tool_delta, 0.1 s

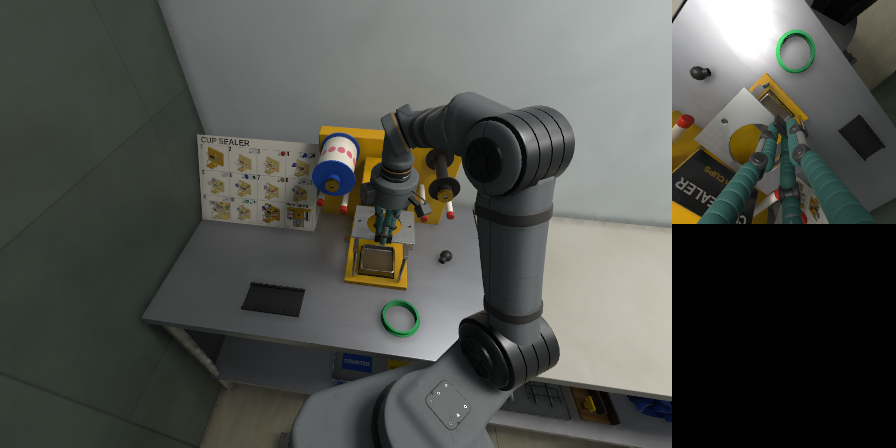R 122 583 497, 0 100 -1, -16 -1 -99, 15. Base. Head -15 47. Camera 801, 0 73 68, 100 0 0

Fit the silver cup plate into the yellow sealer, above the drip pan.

R501499510501500499485
